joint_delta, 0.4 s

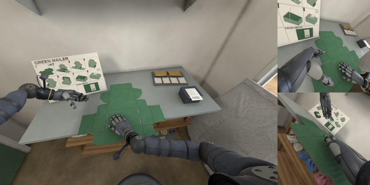R joints 25 23 -75 111 -21 -56 61, 431 66 804, 36 20 -91, 79 46 41, 30, tips 56 104 75, 27 143 96, 5 154 102, -18 144 98, -40 120 89. L joints 62 57 -66 72 124 -67 14, 564 263 968, -43 -74 -51, -89 25 38, 96, tips 15 12 123, 21 -106 124, 4 -106 125, -13 -107 122, -28 -104 102. Torso joints 714. Base. Camera 131 -12 1428, 70 -11 -71, -16 -99 0

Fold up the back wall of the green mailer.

R445490503422277592602499t500500500i500500500m500499501r500500500l499502497 L430442558367646478493500t500500500m500500500 B500500500
